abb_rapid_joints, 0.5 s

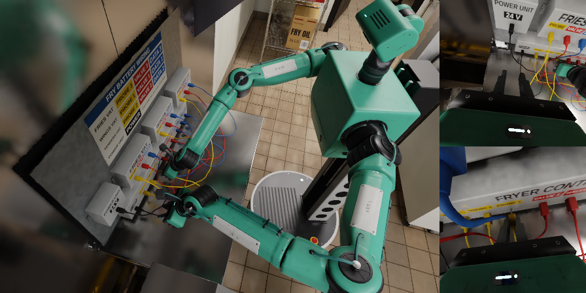R joints 82 -13 -121 46 -118 59 -86, 773 100 62, 59 -15 -79, -26 -97 -1, 14. L joints 108 61 -119 100 77 -41 32, 702 366 250, 59 -16 -79, -26 -96 0, 28. Torso joints 640. Base. Camera 558 693 1043, -3 -61 -79, -100 -2 5
T_ROB_R: MoveAbsJ [82.1,-13.0,-120.7,46.2,-118.1,58.9,-85.5], vmax, fine, tool0;
T_ROB_R: g_MoveTo 13.7;
T_ROB_L: MoveAbsJ [108.5,61.0,-119.4,100.1,76.7,-41.2,31.6], vmax, fine, tool0;
T_ROB_L: g_MoveTo 27.7;
Set_torso [639.8];
Set_base [0.0,0.0,0.0];

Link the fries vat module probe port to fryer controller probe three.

T_ROB_R: MoveAbsJ [80.9,-13.9,-120.3,41.8,-117.1,57.7,-88.8], vmax, fine, tool0;
T_ROB_R: g_MoveTo 0.0;
T_ROB_L: MoveAbsJ [108.4,60.8,-119.4,99.9,76.9,-41.1,31.5], vmax, fine, tool0;
Set_base [0.1,0.0,0.0];
